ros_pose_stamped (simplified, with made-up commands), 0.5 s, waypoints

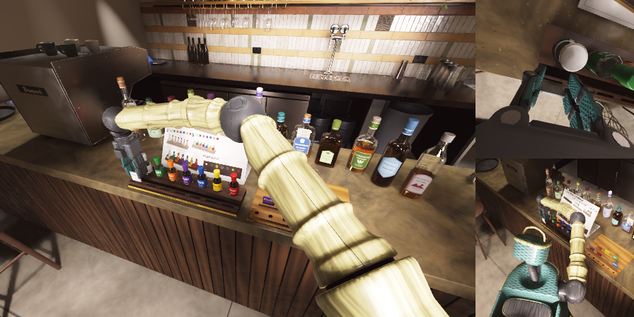R 878 203 78, 0 0 -100, -57 -82 1, 43. Base. Head -16 36. Camera 135 -24 618, 78 -22 -59, -27 -96 0
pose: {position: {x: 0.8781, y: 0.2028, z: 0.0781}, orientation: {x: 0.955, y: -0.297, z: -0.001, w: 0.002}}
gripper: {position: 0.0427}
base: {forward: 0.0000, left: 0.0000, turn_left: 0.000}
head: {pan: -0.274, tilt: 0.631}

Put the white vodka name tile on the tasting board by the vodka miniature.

pose: {position: {x: 0.8777, y: 0.2035, z: 0.0736}, orientation: {x: 0.955, y: -0.297, z: -0.001, w: 0.002}}
gripper: {position: 0.0325}
base: {forward: 0.0001, left: 0.0000, turn_left: 0.000}
